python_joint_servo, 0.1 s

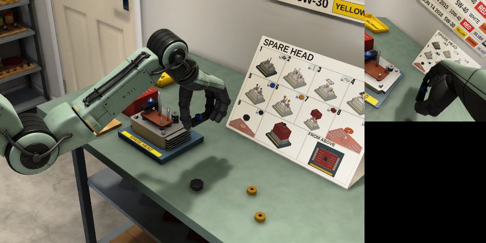R joints 6 28 92 8 -83 -12, 735 -15 168, 0 0 -100, 99 14 0, 59, tips 20 16 149, 27 97 150, 5 92 149, -16 89 145. Torso joints 752. Base. Camera 111 -810 785, 49 69 -53, 81 -58 0
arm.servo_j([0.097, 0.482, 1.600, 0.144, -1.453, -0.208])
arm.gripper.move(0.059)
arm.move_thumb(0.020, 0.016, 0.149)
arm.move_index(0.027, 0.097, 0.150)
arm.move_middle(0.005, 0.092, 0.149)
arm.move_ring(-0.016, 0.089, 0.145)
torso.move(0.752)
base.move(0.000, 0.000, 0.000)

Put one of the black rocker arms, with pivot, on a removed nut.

arm.servo_j([0.182, 0.481, 1.544, 0.192, -1.407, -0.291])
arm.gripper.move(0.044)
arm.move_thumb(0.021, 0.028, 0.148)
arm.move_index(0.027, 0.088, 0.149)
arm.move_middle(0.005, 0.091, 0.149)
